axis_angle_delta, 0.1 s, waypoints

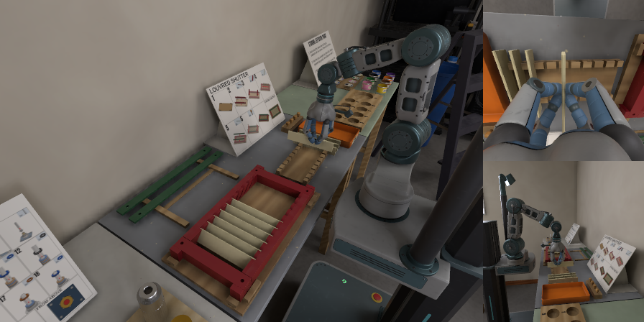R 352 -197 102, 1 8 -100, 70 71 6, 7, tips 0 -13 156, 13 0 156, 0 13 156, -13 0 156. Base. Camera 84 774 696, 43 -68 -59, -84 -54 1

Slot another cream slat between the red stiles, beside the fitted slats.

position: -0.1 9.4 0.0; rotation: 1.00 0.04 -0.05 12.6; gripper: 0.0; thumb: 0.0 2.2 -1.4; index: -3.3 0.0 -2.4; middle: 0.0 -3.3 -2.5; ring: 3.3 0.0 -2.5
base: 0.0 0.0 0.0
